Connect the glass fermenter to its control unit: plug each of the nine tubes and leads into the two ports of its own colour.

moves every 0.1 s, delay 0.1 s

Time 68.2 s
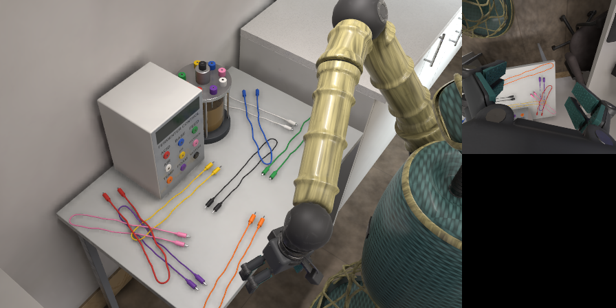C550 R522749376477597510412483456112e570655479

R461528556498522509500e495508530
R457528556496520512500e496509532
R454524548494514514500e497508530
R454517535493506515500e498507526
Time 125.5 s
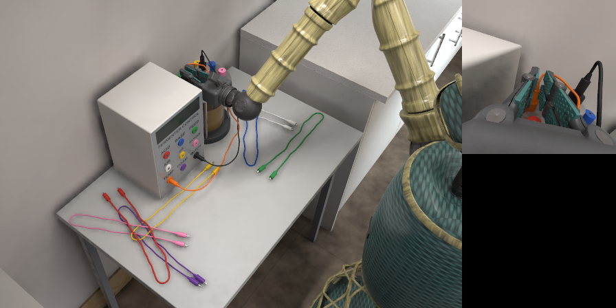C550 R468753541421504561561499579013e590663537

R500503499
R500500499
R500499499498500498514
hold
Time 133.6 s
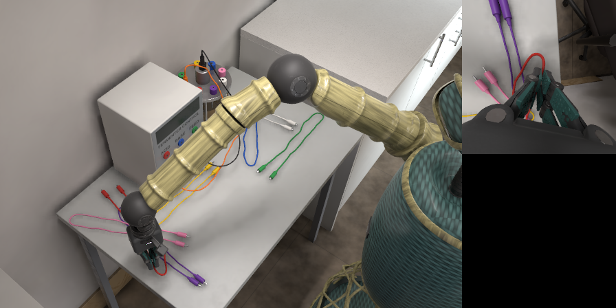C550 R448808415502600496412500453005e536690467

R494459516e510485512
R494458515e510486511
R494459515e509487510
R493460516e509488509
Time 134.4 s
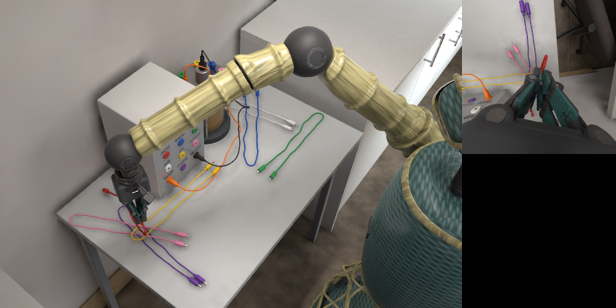C550 R441772429502600496411500454005e545678477

R492460518501503500500
R493460518500503500500
R494460517500503500500
R497459515500503500500
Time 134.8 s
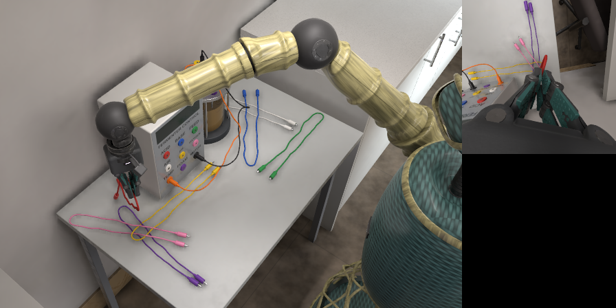C550 R438754437502600496409500458005e548675480

R499459513500504500500e507493503
R502458511500504500500e508492503
R505457510500504500500e510489501
R508457509501505500500e512487501
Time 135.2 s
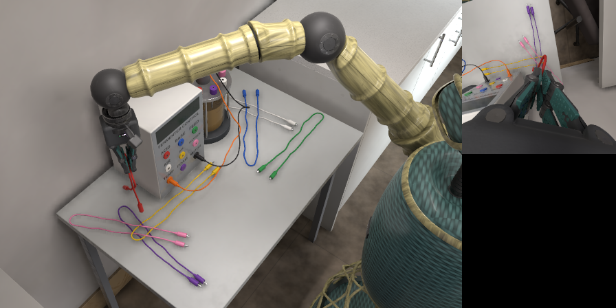C550 R438736443502600496407500463005e551672481

R511458509501506500500
R513460511500507500500
R517463513500508499500
R524470511500509499500
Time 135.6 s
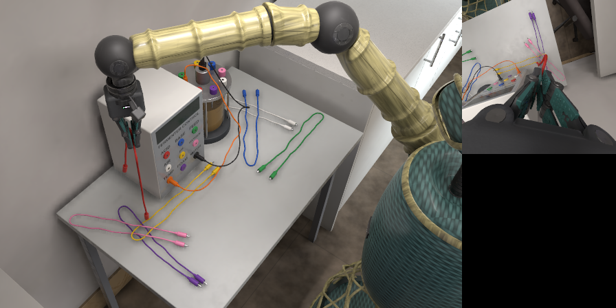C550 R443718447501600496404500473005e558665482

R532478507500511500500
R538485499500511500500e537473507
R541490492500510500500e537475504
R542493489500509499500e538476501
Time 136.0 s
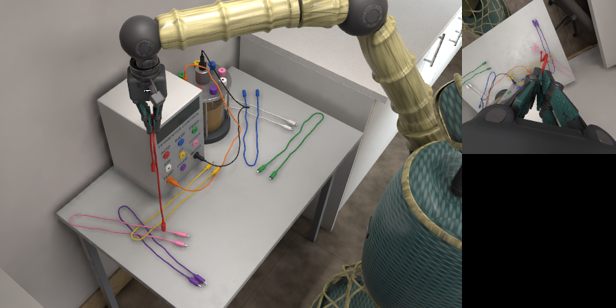C550 R458710449500600496401500488005e571654484

R543495489500509499500e539477499
R543496492500509499500e540479500
R543497497500510499500e541480501
R543498502500511499500e542482502
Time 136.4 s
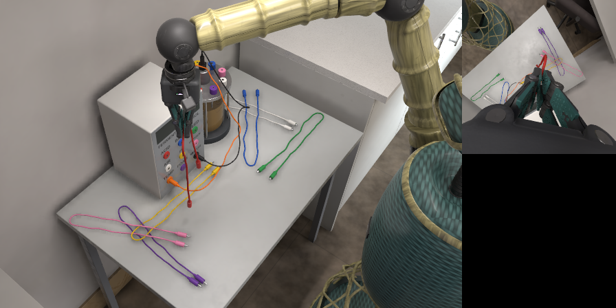C550 R477708445500600496400500502005e589644484

R543499505500511500500e543484503
R543499508500512500500e540488514
R543499510500512499500e534494533
R541500514500511499500e527500548
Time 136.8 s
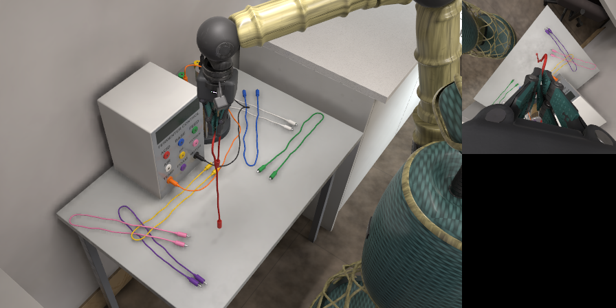C550 R496708447498600496402499520005e608637487

R540500517499510499500e524506555
R539499520499509499500e521511560
R538500523500509499500e517516562
R536502525500508499500e518517557
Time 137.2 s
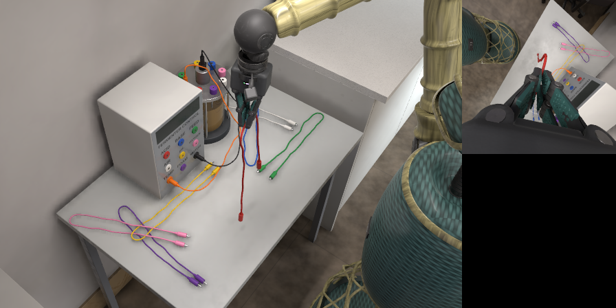C550 R514708455497600496406499535005e620639509

R535505527500506499500e519519552
R534506526500505499500e523516542
R533509525500506499500e523517538
R529513522501506499500e518519536
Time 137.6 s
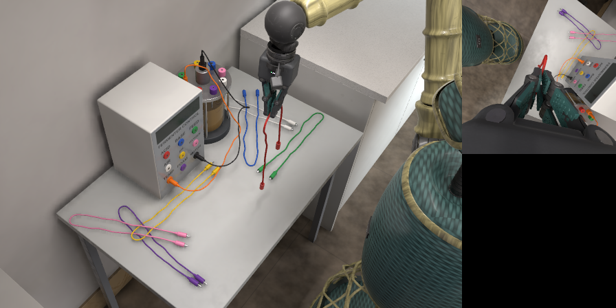C550 R529710466497600496410499544005e630646532

R523519518501505499500e515515527
R512528509500505499500e507508513
R504536499500504500500e497502503
R499542494500503500500e490501500
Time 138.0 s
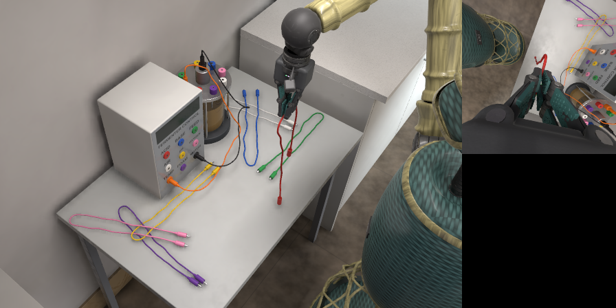C550 R538721472497600496414500551005e637652543

R498543494500502500500e487501498
R498543494500502500500e485501497
R498543492e483500496
R497542489e479499493
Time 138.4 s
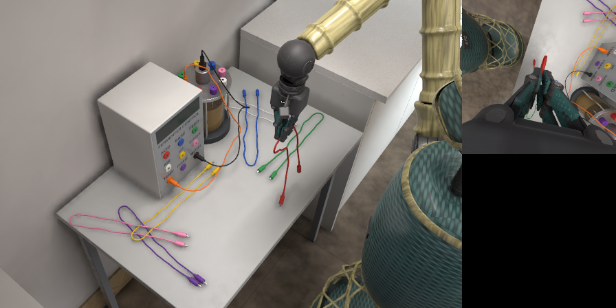C550 R537740469498600496416500554005e632653543

R495541487e478494484
R491539484
R489537481
R487536479e465497477
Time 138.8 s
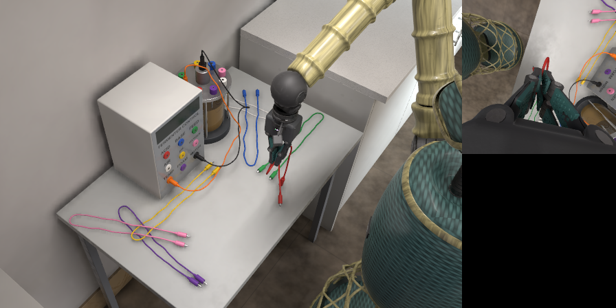C550 R534758463498600497416500554005e621650536

R485535477e462499476
R484533475e461501474
R483531474e465496463
R483530473e471489445
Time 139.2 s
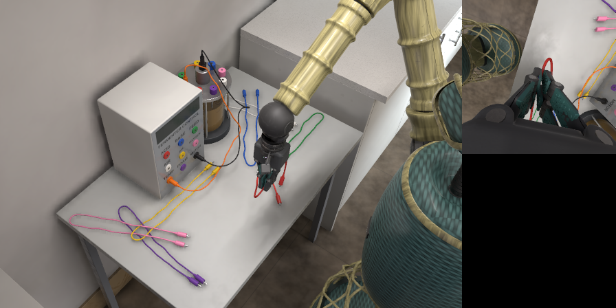C550 R527773453498600496415500553005e604650525

R483530472e473489438
R482530472e474493436
R482530474e475497436
R482529473e474504444
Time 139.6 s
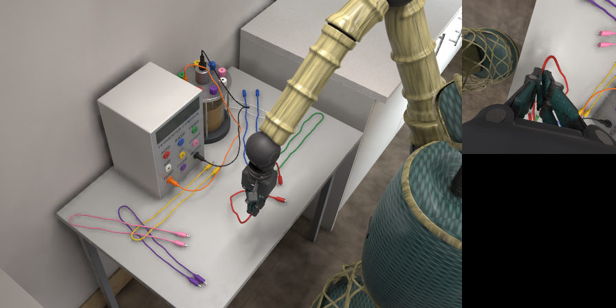C550 R520787441498600496415500553005e591646500

R482529472500501501500e474508448
R481528471e473511454
R481527470e471515464
R480526469e471518470
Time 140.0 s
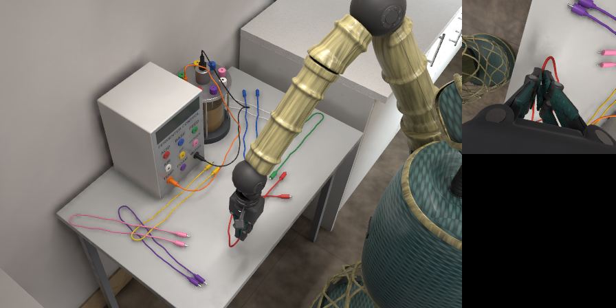C550 R512800429498600497416500554005e579649478

R480525469e473520472
R481523469e475520473
R483520472
R489512483
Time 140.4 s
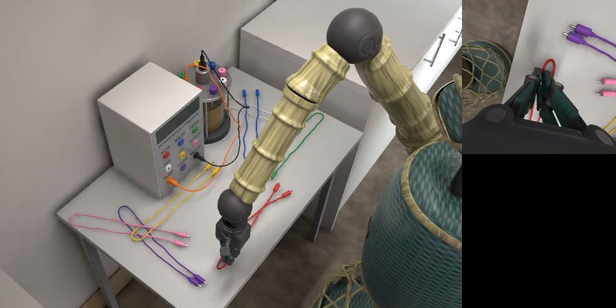C550 R503811416498600497416500554005e566658465

hold
R500499500
hold
hold
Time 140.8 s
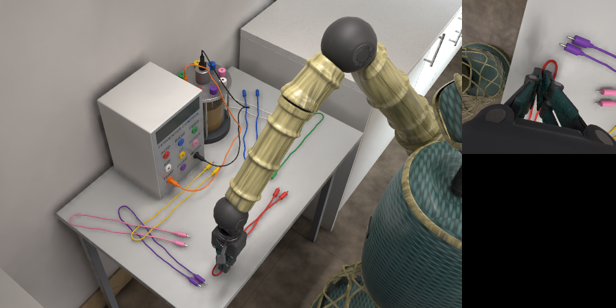C550 R501813413497600496416500554005e563661461

R497503495
R494506491e491508499
R495506492e491508501
R497503495500500500520
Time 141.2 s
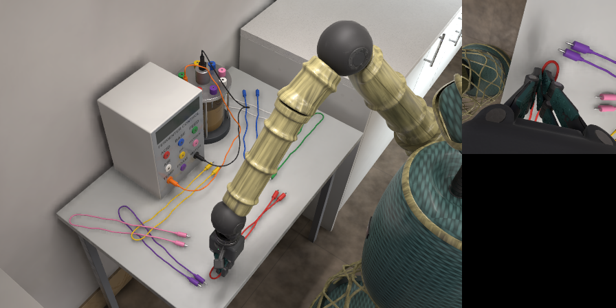C550 R500814411498600497416500554005e561663460

hold
R500500499
hold
hold
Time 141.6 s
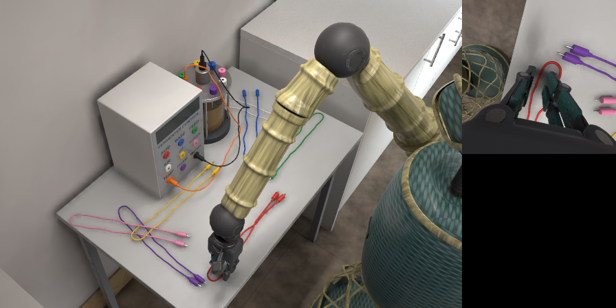C550 R499815410498600497416500554025e560664460

hold
R500488500
R500475501
R501460502e519482515
R500453502500498500540e521481521
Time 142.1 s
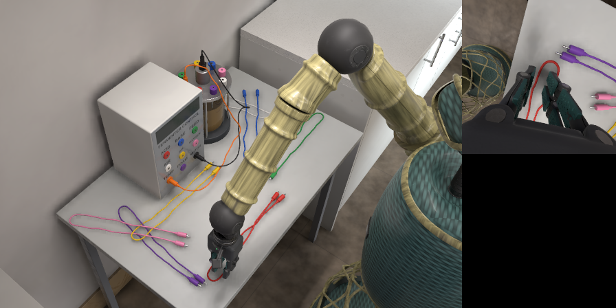C550 R499810410497600496416500554025e563661461

R491458505500493500540e512489525
R481469507500486500540
R468481511499477500500
R458489514498469500500e471526545
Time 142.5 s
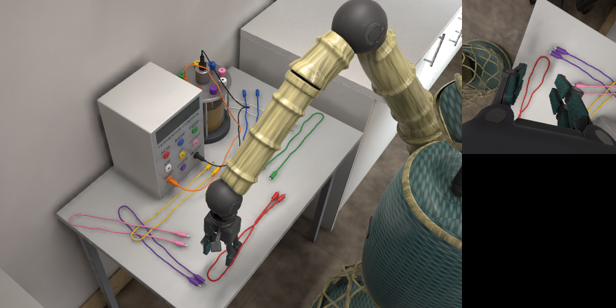C550 R495792412497600496410499544067e568656472

R453495516498465500500e464536547
R451498517498464500500e464540541
R451500515498464500500e465543535
R451502515498464500500e467545528
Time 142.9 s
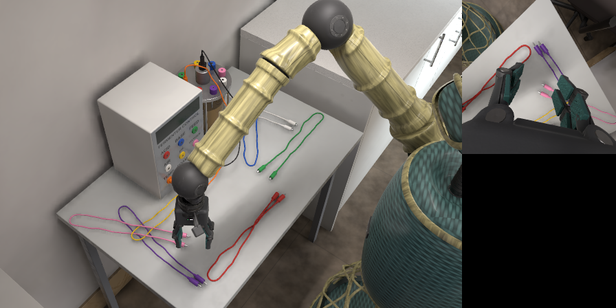C550 R476788419501600493400501495066e554670491

R451504516498464500500e468547520
R452504515498464500500e470547513
R452505515498464500500e471547505
R453508515498464500500e472547497
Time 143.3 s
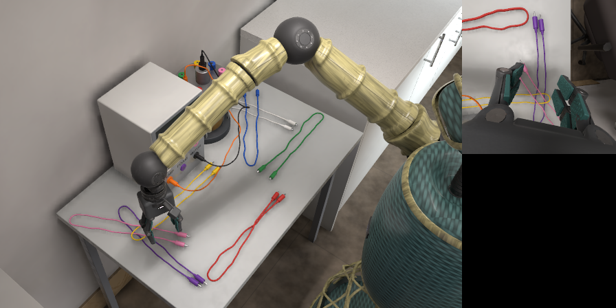C550 R454789426507599491417501444066e540691501

R458513514498468499500e473545490
R464518512499473498500e477542486
R477526507499481498500e482535487
R490533502500489499500e489526493
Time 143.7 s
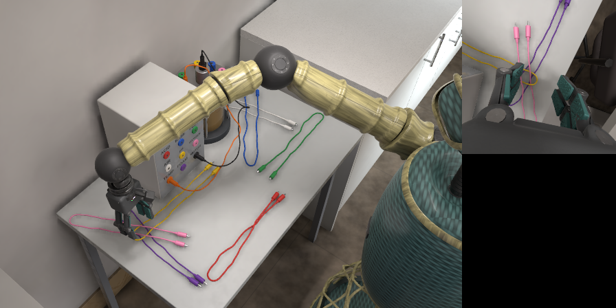C550 R436794433514599493453501412066e529711498

R499528499e494515498
R502518498
R502510499500500501500
R501506499
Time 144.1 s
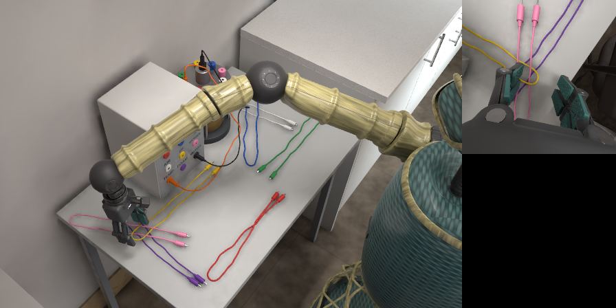C550 R434806434516599495462501408066e525719496

hold
R501500499
hold
hold
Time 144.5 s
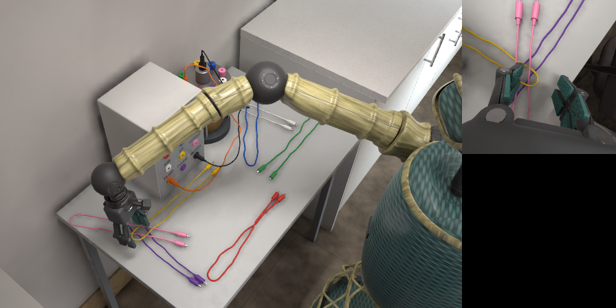C550 R434808434516599495462501408066e525719496

R500503499499500499460
R500506499499500497460
R500507499499500496460
R501507498499500497466
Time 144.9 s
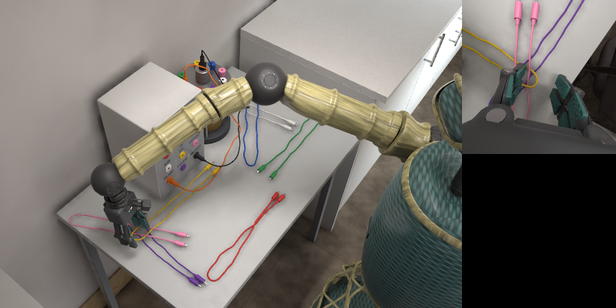C550 R434809434518598494462501408047e524721496

R502508498
R502509499
R502509499
R502508499
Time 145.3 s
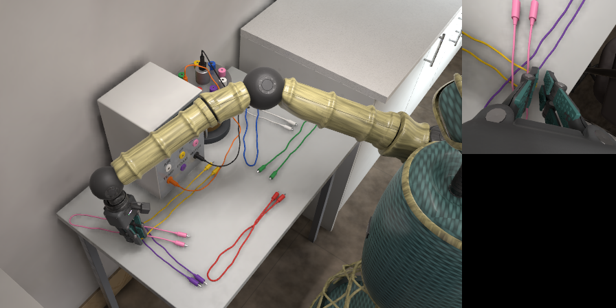C550 R435812433520598493462501408014e523724495

R502506500
R501504500
R500502500
hold
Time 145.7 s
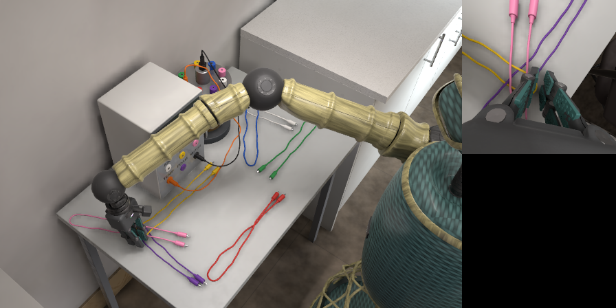C550 R435815433520598493462501408014e523725496

R500500500500500500487
hold
hold
hold
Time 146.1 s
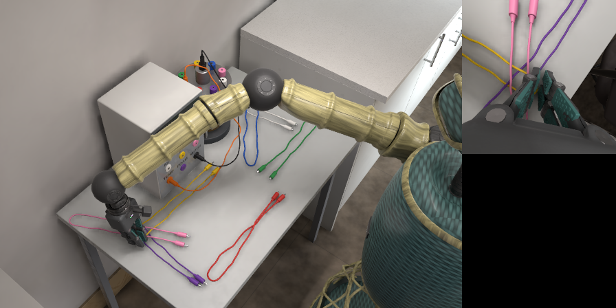C550 R435816433520598493462501408004e523725496

hold
hold
R496490497500501500500
R491480494e498500491
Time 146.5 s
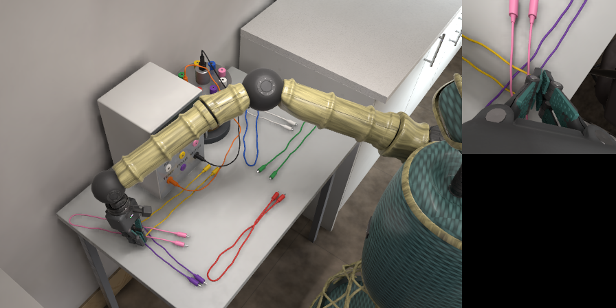C550 R435816433520598493462501408003e523725496

R486473490500503500500
R484472489500505500500
R488467491500505500500
R494464492500503500500
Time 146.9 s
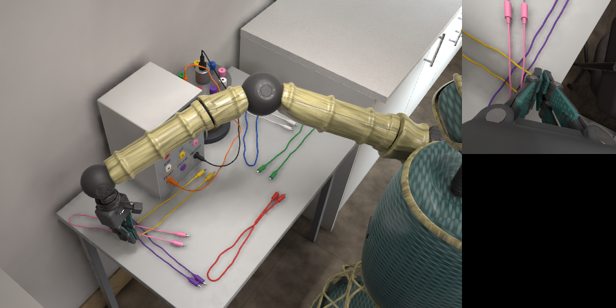C550 R430805429520598492457501409003e522724489

R497462494500502500500e504487492
R499464494500502500500e503488494
R500464494500502500500e504486494
R501462495500502500500e505485493
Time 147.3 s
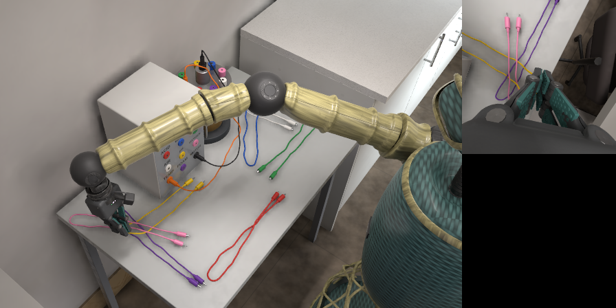C550 R428789426520598491454501411003e523719485

R502463497500502500500e505485494
R502463498500502500500e506485495
R503463499500502500500e506484496
R504463499500502500500e506485496
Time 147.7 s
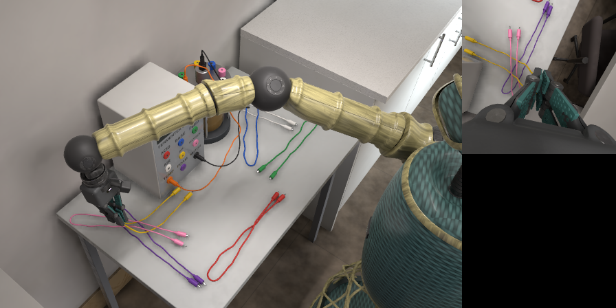C550 R428773425519598490451501413003e526712483

R504463500e506485496
R505463501500502500500e505485496
R505463501e506486496
R506463500500502500500e505487496
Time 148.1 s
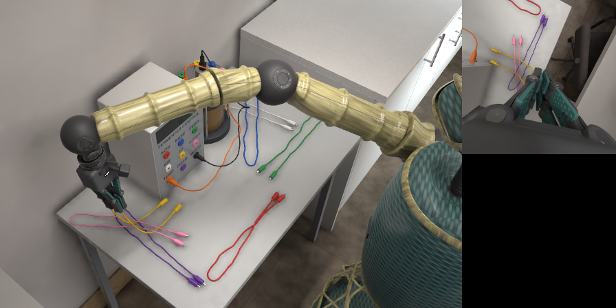C550 R430757425519598490448501414003e529705481

R506463500500502499500
R506463500500502499500
R506464500500502500500
R507464501500502500500
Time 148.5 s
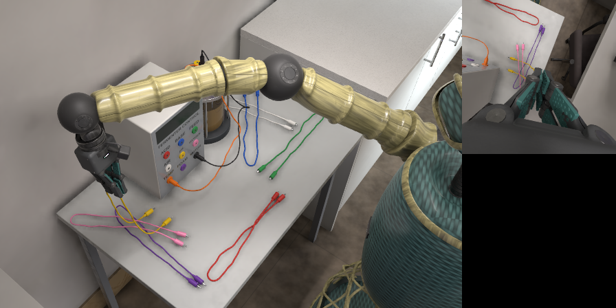C550 R432741425519598489446501416003e531699479

R507463502500502500500
R508464501500502500500
R508464501500503500500
R508465502500503500500e505492493
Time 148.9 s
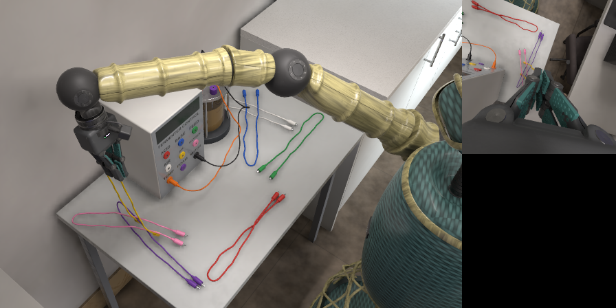C550 R435725425518598488443501418003e535693476

R507473502e503495496
R505483501
R502490500500501499500
R501494500
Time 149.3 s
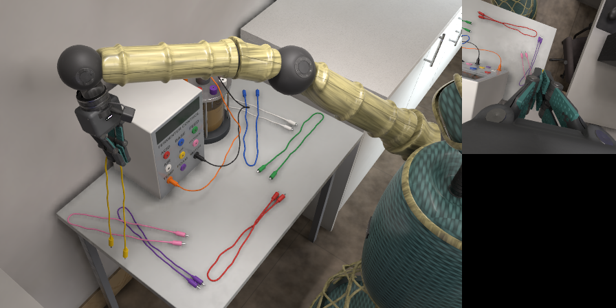C550 R438713426517598488441500419003e537690474

hold
hold
hold
hold
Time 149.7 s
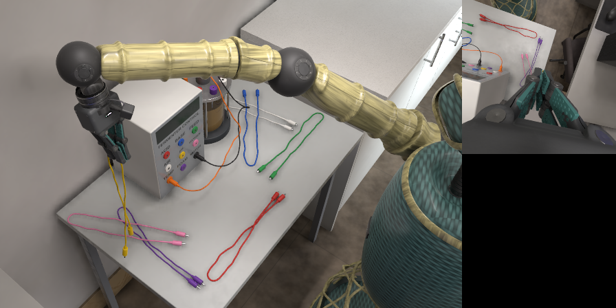C550 R439711426518598488440501420003e537690473

hold
hold
hold
hold
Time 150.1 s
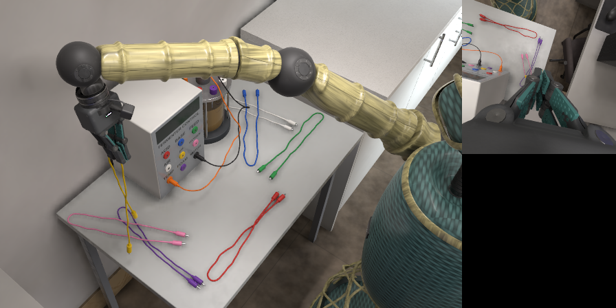C550 R439711426518598488440501420003e537690473

hold
hold
hold
hold
